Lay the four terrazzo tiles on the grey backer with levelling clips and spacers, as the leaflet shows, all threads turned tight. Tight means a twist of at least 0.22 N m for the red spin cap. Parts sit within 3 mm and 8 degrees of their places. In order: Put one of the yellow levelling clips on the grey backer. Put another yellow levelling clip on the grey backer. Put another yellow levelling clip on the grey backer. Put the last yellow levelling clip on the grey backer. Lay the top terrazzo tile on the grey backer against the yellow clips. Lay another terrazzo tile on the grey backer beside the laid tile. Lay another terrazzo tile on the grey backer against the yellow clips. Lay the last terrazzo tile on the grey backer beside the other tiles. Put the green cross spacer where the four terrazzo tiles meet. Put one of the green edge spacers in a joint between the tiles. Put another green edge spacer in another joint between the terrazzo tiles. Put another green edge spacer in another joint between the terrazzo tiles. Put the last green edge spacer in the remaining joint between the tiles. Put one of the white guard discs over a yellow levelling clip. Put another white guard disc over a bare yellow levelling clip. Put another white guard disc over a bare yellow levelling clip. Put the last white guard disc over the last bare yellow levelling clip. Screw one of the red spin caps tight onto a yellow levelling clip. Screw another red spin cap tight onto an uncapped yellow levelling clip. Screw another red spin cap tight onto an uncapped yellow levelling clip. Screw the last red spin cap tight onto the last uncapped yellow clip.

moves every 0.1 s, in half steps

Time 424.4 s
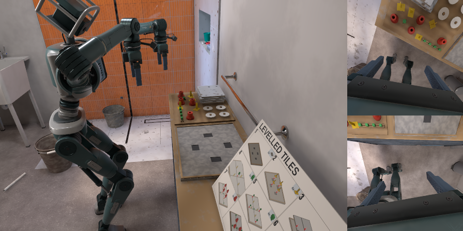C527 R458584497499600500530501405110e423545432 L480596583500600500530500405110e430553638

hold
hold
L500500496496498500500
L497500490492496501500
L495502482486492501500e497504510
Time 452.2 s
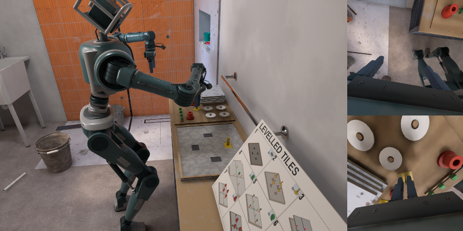C527 R526652565497600498443497418005e507601494 L459619649500600500496500400110e398573692

hold
hold
R500496500
R500482500
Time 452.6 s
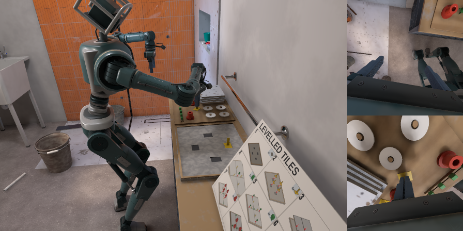C527 R526652565497600498443497418001e507601494 L459619649500600500496500400110e398573692

R498462498
R500440494
R499430486
R502442464500508500500
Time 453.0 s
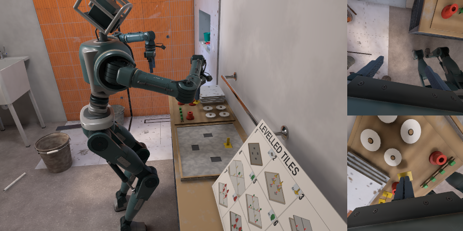C527 R526639563497600498442497418001e509596493 L459619649500600500496500400110e398573692

R504464438500516500500
R507484411500520500500e483484421
R508496395500522500500
R509502391500524500500
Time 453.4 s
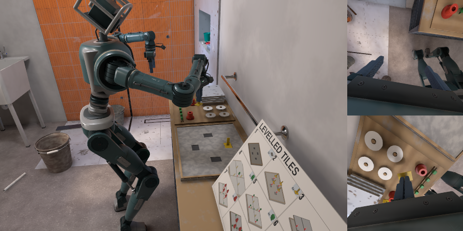C527 R527636544497600499431498428001e505593477 L459619649500600500496500400110e398573692

R509502391498524500500
R509502389498524500500
R509502389498524500500
R509504389498524500500
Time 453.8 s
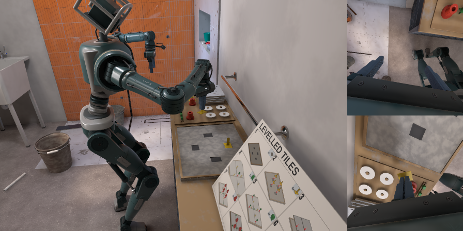C527 R529636521497600498419497441001e495591459 L459619649500600500496500400110e398573692

R509502391500524500500
R509502389500524500500
R509502389498524500500
R509502389498524500500
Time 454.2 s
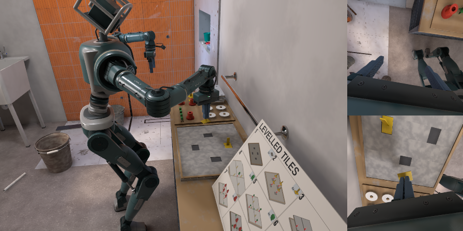C527 R530636498497600499410497456001e483587445 L459619649500600500496500400110e398573692

R509502389498524500500
R509500389498524500500
R509502389500524500500
R509502391500524500500
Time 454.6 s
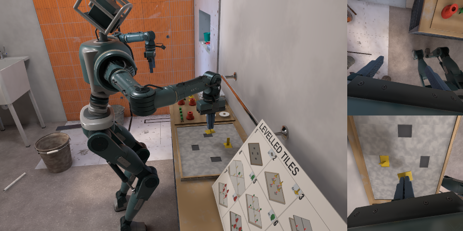C527 R532637474497600499404496473001e471581437 L459619649500600500496500400110e398573692

R507502391498524500500
R509500393498524498500
R508502399500522498500
R507506419500518500500
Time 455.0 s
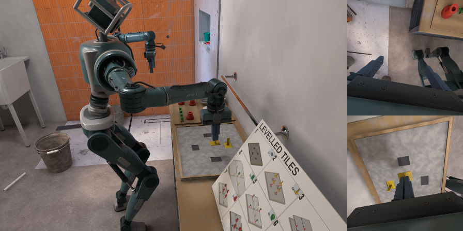C527 R533637453497600499401497489001e464576433 L459619649500600500496500400110e398573692

R505514444498514500500
R504530468498508500500
R501542482
R502544494
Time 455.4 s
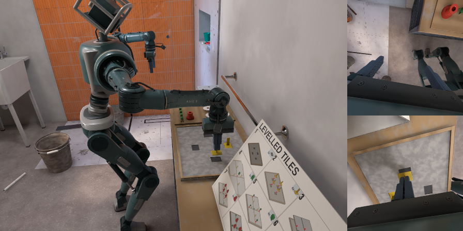C527 R534643446497600498400497494001e463576433 L459619649500600500496500400110e398573692

R502536500
R500522502
R500512500
R500504500
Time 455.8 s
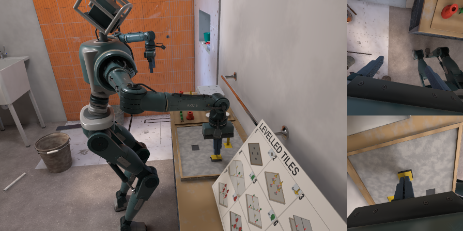C527 R534648447497600498400497494001e464577433 L459619649500600500496500400110e398573692

R500502500
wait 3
R500502500
R498504500500502500500
R496506500
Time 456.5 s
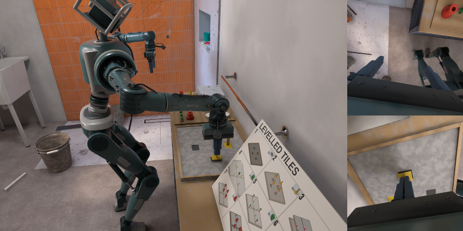C527 R534648447497600498400497494001e464577433 L459619649500600500496500400110e398573692

R496508500
R500508500
R500510500
R500510500
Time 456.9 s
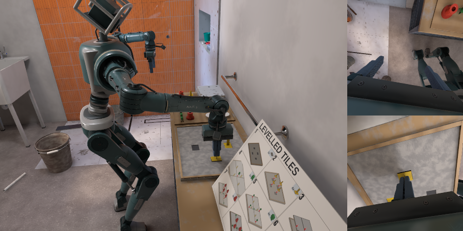C527 R533650447497600498400497495001e464577433 L459619649500600500496500400110e398573692

R500508500
R500506500
hold
R500500500
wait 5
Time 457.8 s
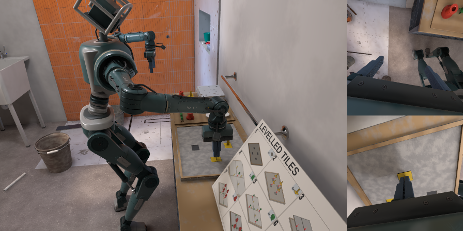C527 R533651447497600498400497495001e464577433 L459619649500600500496500400110e398573692

R500500500500500500513
hold
hold
hold
hold
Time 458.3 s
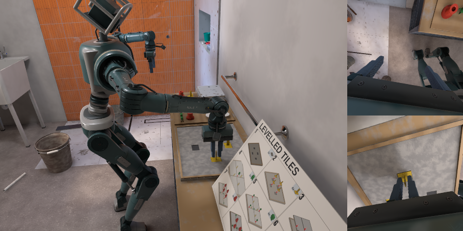C527 R533651447497600498400497495014e464577433 L459619649500600500496500400110e398573692

R500488500
R500470500500500500512
R498448508500498500500
R497438520500496500500
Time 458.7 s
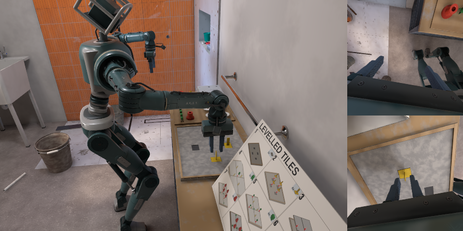C527 R533645447497600498400497494026e463576433 L459619649500600500496500400110e398573692

R495448546500486500500
R491470577500474500500
R490490601500466500500
R489498609500464502500
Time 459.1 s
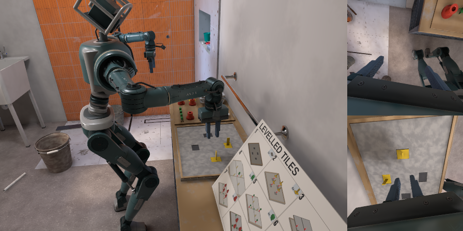C527 R532638464497600498403497475026e465577434 L459619649500600500496500400110e398573692

R489500611502464502500
R489500613502466500500
R487502615502466500500
R487502613500464500500
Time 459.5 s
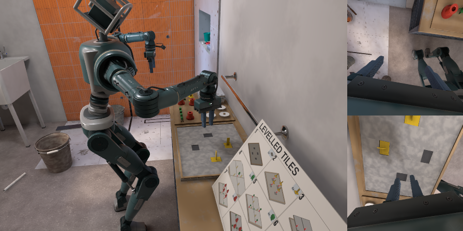C527 R529638488497600498413497451026e473583438 L459619649500600500496500400110e398573692

R487500613500464502500e559530542
R489500613502464502500e561528550
R489500615502464502500e562532558
R489502613502464500500
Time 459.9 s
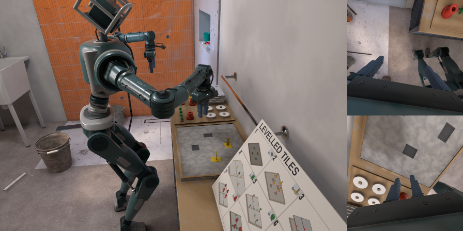C527 R527638512497600498429497430026e486590449 L459619649500600500496500400110e398573692

R489500613500464500500
R487500613500464500500
R487500613502464500500
R487500613502464500500
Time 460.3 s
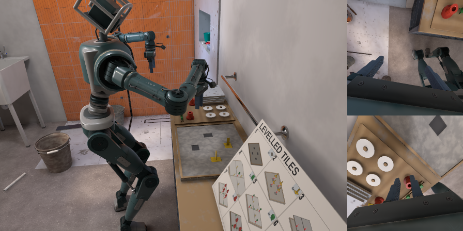C527 R525638535497600498449497414026e498596466 L459619649500600500496500400110e398573692

R489500613502464500500
R489500613502464500500e540500596
R487502613500464500500e538480594
R487500613500464500500e530482596
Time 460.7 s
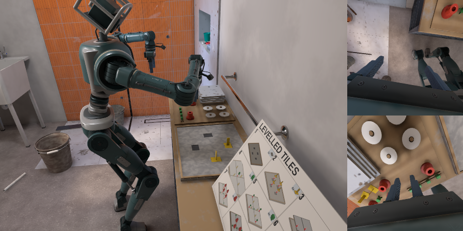C527 R523638559497600498474497404026e507596486 L459619649500600500496500400110e398573692

R489500613502464500500e520492599
R489500611502466500500e512494601
R489500611502466500500e504492604
R489500613502464500500e499486606
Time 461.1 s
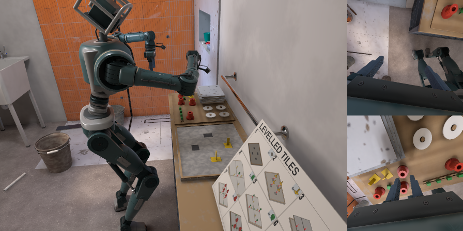C527 R520638583497600498499498400026e510594508 L459619649500600500496500400110e398573692

R487500615502464500500
R489500611502464500500
R488500601502468500500
R491502587502472500500
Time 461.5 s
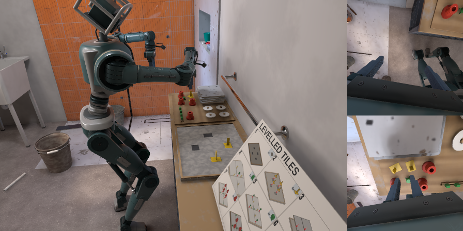C527 R518638605497600498524499403026e507591531 L459619649500600500496500400110e398573692

R494508562502480500500
R498512536502488498500
R501514516
R500512506
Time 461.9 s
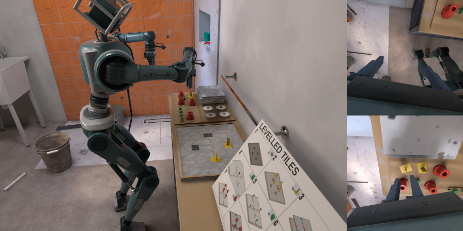C527 R518641612497600498531499405026e503590540 L459619649500600500496500400110e398573692

R500508502
hold
hold
hold
hold
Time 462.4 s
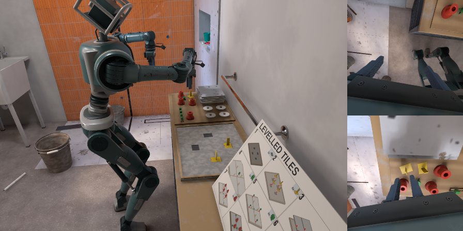C527 R518641612498600499531499405026e503590540 L459619649500600500496500400110e398573692

R508508498500488500500
R514516495500478500500
R516528495500482500500
R510534497500492500500
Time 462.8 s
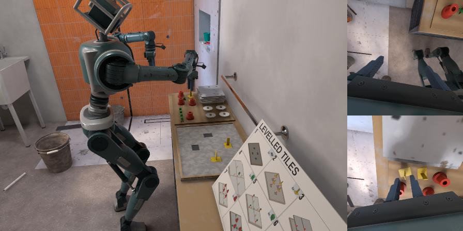C527 R520646611497600498541500409026e503592540 L459619649500600500496500400110e398573692

R504534500
R502530500
R502522500
R500514500
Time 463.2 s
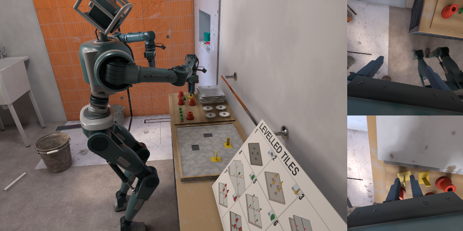C527 R520651611497600498542500409026e502595540 L459619649500600500496500400110e398573692

hold
hold
hold
R500500500500500500474
hold
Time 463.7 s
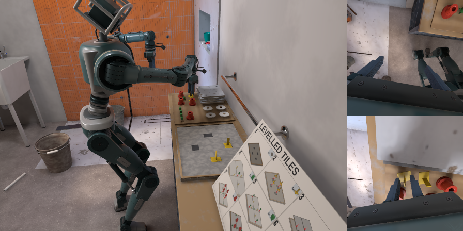C527 R520652611497600498542500409022e502595540 L459619649500600500496500400110e398573692

hold
hold
hold
R500500500
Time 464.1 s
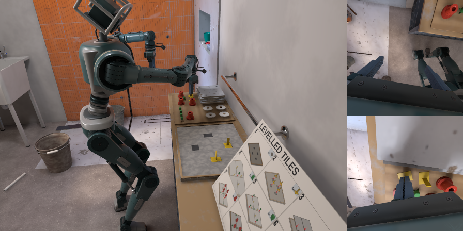C527 R520652611497600498542500409001e502595540 L459619649500600500496500400110e398573692

hold
hold
R500490500
R500472500
R500448498e510470495
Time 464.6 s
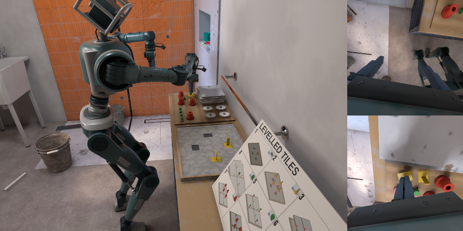C527 R520648611497600498542500409001e502594540 L459619649500600500496500400110e398573692

R500428496
R499428478
R497446454500502502500
R497468426500506502500
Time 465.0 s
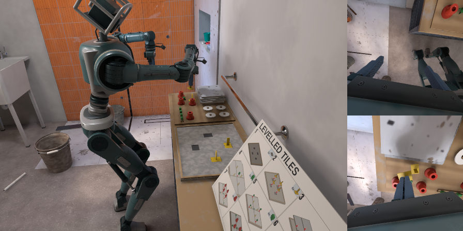C527 R520635605497600499541500409001e506588535 L459619649500600500496500400110e398573692

R496488404500508500500
R497498392500508500500e525512390
R497502386498508500500
R495504386498508500500
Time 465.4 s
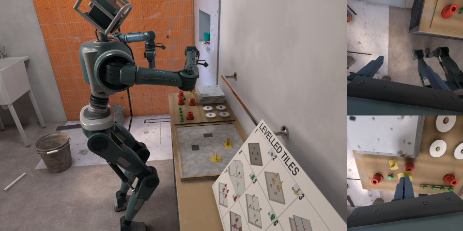C527 R519634582498600499535500406001e511590513 L459619649500600500496500400110e398574692

R495504386498508502500
R497504386500510502500
R497502386500510500500
R495502386498508500500
